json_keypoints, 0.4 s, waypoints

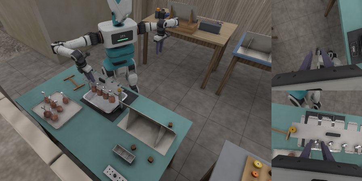R 388 -378 257, -11 21 -97, 89 45 0, 39. L 340 269 300, 0 0 -100, 33 -94 0, 38. Base. Camera 1418 -487 1091, -64 31 -70, 44 90 -1
{"right": {"points": [400.9, -404.2, 373.7, 361.3, -391.5, 257.3, 413.7, -365.3, 257.1]}, "left": {"points": [340.6, 269.1, 420.3, 350.0, 241.7, 300.3, 330.7, 296.7, 300.3]}, "base": [0.0, 0.0, 0.000]}

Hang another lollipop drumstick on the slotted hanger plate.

{"right": {"points": [416.8, -449.9, 376.1, 382.3, -430.4, 259.1, 440.4, -422.8, 257.9]}, "left": {"points": [340.8, 269.1, 420.5, 350.3, 241.7, 300.4, 330.9, 296.6, 300.5]}, "base": [0.2, 0.1, 0.000]}
